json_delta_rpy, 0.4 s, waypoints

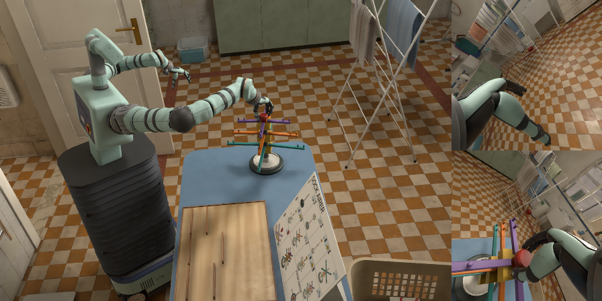R 565 -434 262, -1 -1 -100, 99 10 -1, 39, tips 13 13 104, 20 65 105, 5 65 105. L 505 241 150, 0 0 -100, -100 0 0, 81, tips 13 10 103, 18 -89 104, 3 -90 105. Base. Camera -260 -1679 1256, 36 71 -61, 85 -52 -10

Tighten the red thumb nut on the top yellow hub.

{"right": {"position": {"x": 2.2, "y": -0.5, "z": 0.1}, "rotation": {"roll": 0.9, "pitch": -0.1, "yaw": 47.4}, "grip": 0.48, "thumb": {"thumb_x": 0.1, "thumb_y": -0.2, "thumb_z": 0.0}, "index": {"index_x": 0.0, "index_y": -0.2, "index_z": 0.0}, "middle": {"middle_x": -0.1, "middle_y": -0.1, "middle_z": 0.0}}, "left": {"position": {"x": 0.3, "y": 0.1, "z": -0.3}}}
